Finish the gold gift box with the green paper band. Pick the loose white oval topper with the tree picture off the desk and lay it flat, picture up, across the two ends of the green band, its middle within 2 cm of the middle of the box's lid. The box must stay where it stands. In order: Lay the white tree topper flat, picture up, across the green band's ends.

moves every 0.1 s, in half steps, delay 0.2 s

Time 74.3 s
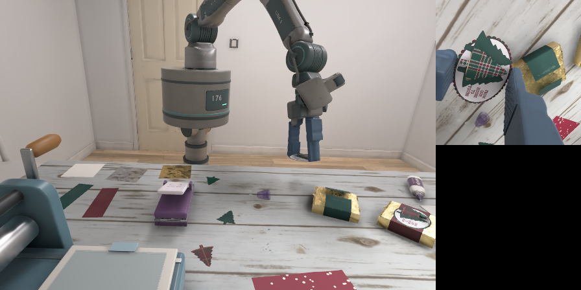C520 R563563395514594468550466421057e521441482

R531488442484436495500
R532492439486436494500
R534498438487446493500
R533508441490460494500
R527516455494478496500
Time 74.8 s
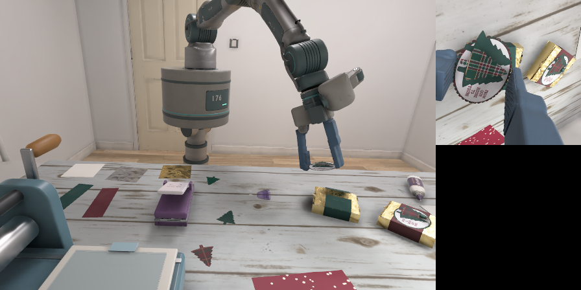C520 R571562380534589470581456461057e517456476

R515522472
R505522488
R502520499
R500512504499500498500
R498506505
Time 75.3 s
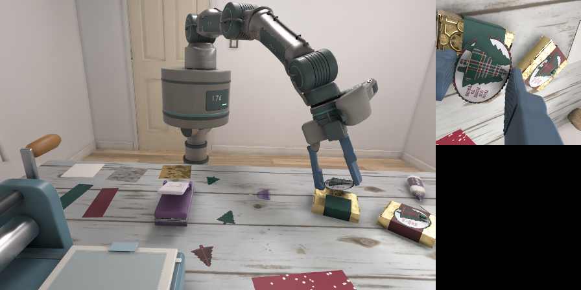C520 R575567372538588472584454470057e517475474

R498500505
R498498505
hold
hold
hold
hold
